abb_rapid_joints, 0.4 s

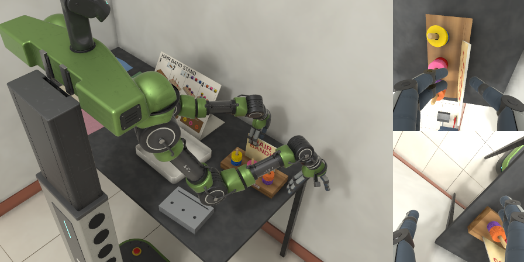R joints 27 21 88 -11 -71 -163, 586 -497 953, 0 1 -100, -72 69 0, 126, tips 0 -75 146, 12 75 147, -12 74 147. L joints -38 52 34 -28 -59 -129, 660 -190 953, -4 -2 -100, 100 7 -5, 35, tips 0 26 145, 12 -25 147, -12 -25 147. Torso joints 698. Base. Camera -432 -899 2214, 51 51 -69, 70 -71 0
T_ROB_R: MoveAbsJ [26.7,20.9,88.1,-11.3,-70.5,-162.7], vmax, fine, tool0;
T_ROB_R: g_MoveTo 126.1;
T_ROB_R: Set_thumb [0.0,-75.4,145.6];
T_ROB_R: Set_index [11.5,74.6,146.9];
T_ROB_R: Set_middle [-11.5,74.2,146.8];
T_ROB_L: MoveAbsJ [-38.4,52.1,34.4,-27.7,-59.5,-128.5], vmax, fine, tool0;
T_ROB_L: g_MoveTo 34.6;
T_ROB_L: Set_thumb [0.0,26.5,145.1];
T_ROB_L: Set_index [11.5,-25.3,146.6];
T_ROB_L: Set_middle [-11.5,-25.2,146.8];
Set_torso [698.3];
Set_base [0.0,0.0,0.0];

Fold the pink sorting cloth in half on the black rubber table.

T_ROB_R: Set_thumb [0.0,-75.0,145.6];
T_ROB_R: Set_index [11.5,73.9,147.0];
T_ROB_R: Set_middle [-11.5,73.5,146.9];
T_ROB_L: MoveAbsJ [-39.2,49.3,46.7,-28.3,-67.3,-132.2], vmax, fine, tool0;
T_ROB_L: g_MoveTo 39.5;
T_ROB_L: Set_thumb [0.0,29.5,145.1];
T_ROB_L: Set_index [11.5,-26.9,146.5];
T_ROB_L: Set_middle [-11.5,-26.9,146.7];
Set_base [-0.2,-0.2,0.0];
